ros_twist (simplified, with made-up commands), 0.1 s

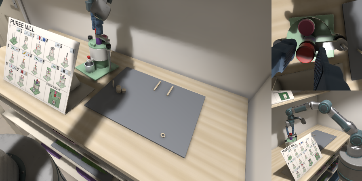R 675 233 216, 0 1 -100, -45 -89 -1, 36. Base. Camera 113 -322 546, 64 36 -68, 54 -84 6

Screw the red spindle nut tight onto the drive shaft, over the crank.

twist: {linear: {x: 0.039, y: 0.001, z: -0.005}, angular: {x: 0.01, y: -0.05, z: 2.02}}
gripper: {position: 0.036}
cmd_vel: {linear: {x: 0.000, y: 0.000}, angular: {z: 0.00}}
